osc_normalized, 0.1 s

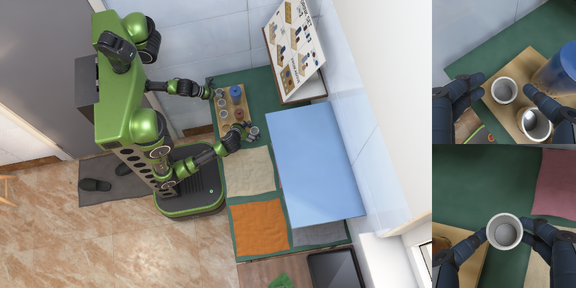R 474 -42 89, 64 19 -74, 29 -96 0, 39, tips 0 -27 145, 12 28 146, -12 28 146. L 332 246 91, 49 47 -73, 68 -73 -2, 53, tips 0 35 145, 12 -35 146, -12 -35 146. Base. Camera 382 -832 1825, -6 40 -91, 98 -16 -13

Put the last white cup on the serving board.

[-0.106, 0.042, 0.006, -0.002, 0.012, 0.056, 0.62, 0.000, 0.000, 0.000, 0.000, 0.000, 0.000, 0.000, 0.000, 0.000, -0.002, -0.003, 0.011, -0.001, 0.001, -0.044, 0.15, 0.000, 0.000, 0.000, 0.000, 0.000, 0.000, 0.000, 0.000, 0.000, 0.000, 0.000, 0.000]
